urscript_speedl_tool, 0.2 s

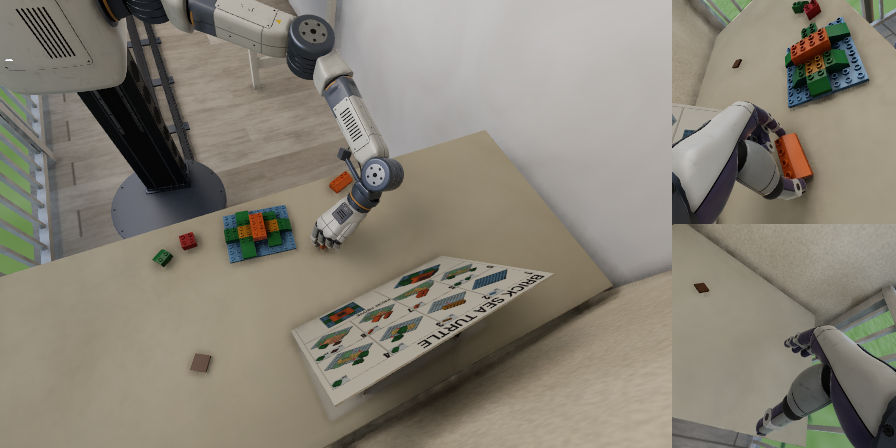R -504 494 204, 0 100 0, 28 0 -96, 96, tips 15 -12 123, 21 106 124, 4 106 125, -13 107 122, -28 104 102. L 62 715 343, 0 100 0, 80 0 60, 42, tips 15 -5 125, 15 -82 125, 6 -43 74, -10 -40 66, -21 -39 59. Base. Camera 738, 10 88 46, 99 -11 0

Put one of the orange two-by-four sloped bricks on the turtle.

speedl(in_tool([0.000, 0.000, 0.000, 0.00, 0.00, 0.00]), a=5) # right
rq_move(0) # right
set_thumb([0.000, 0.000, 0.000]) # right
set_index([0.000, 0.000, 0.000]) # right
set_middle([0.000, 0.000, 0.000]) # right
set_ring([0.000, 0.000, 0.000]) # right
set_little([0.000, 0.000, 0.000]) # right
speedl(in_tool([0.000, 0.000, 0.000, 0.00, 0.00, 0.00]), a=5) # left
rq_move(185) # left
set_thumb([0.000, -0.041, 0.000]) # left
set_index([0.005, 0.040, -0.005]) # left
set_middle([0.000, -0.001, -0.009]) # left
set_ring([0.000, -0.005, -0.010]) # left
set_little([-0.001, 0.000, -0.005]) # left
set_base([0.000, 0.000, 0.00])
